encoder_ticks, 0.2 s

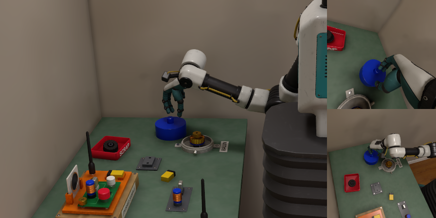R joints 16 22 98 -2 -85 40, 495 -415 96, -1 1 -100, 76 -65 -1, 36, tips 15 21 124, 23 72 125, 6 72 125, -10 40 66, -21 39 59. Torso joints 397. Base. Camera 65 1303 827, 24 -89 -38, -97 -24 -6
2226,2296,3163,2028,1084,2505,36,15,21,124,23,72,125,6,72,125,-10,40,66,-21,39,59,397,0,0,2048

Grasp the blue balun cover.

2262,2302,3104,2035,1114,2493,36,15,21,124,23,72,125,6,73,125,-10,40,66,-21,40,59,397,0,0,2048
